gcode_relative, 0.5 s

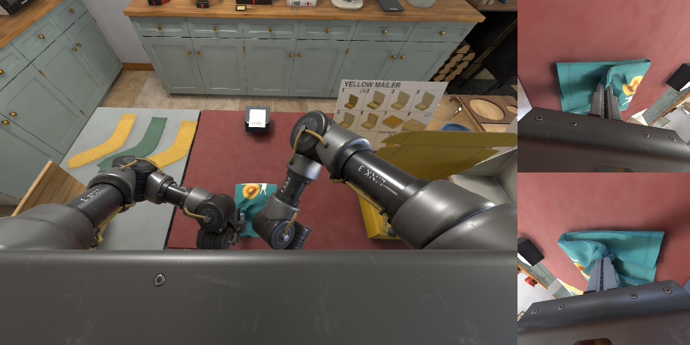R 338 -45 52, 54 21 -82, -84 2 -54, 2. L 327 66 52, 52 -24 -82, 84 -1 54, 3. Base. Head 0 60. Camera 118 1 745, 50 0 -87, 0 -100 0

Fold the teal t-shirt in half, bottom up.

T1 G91 G1 X18.3 Y0.6 Z-0.1 A0.0 B0.0 C0.0 S5.5
T2 G91 G1 X17.0 Y-1.8 Z-0.2 A0.0 B0.0 C0.0 S5.2
M100 (base) -16.4 0.0 0.0
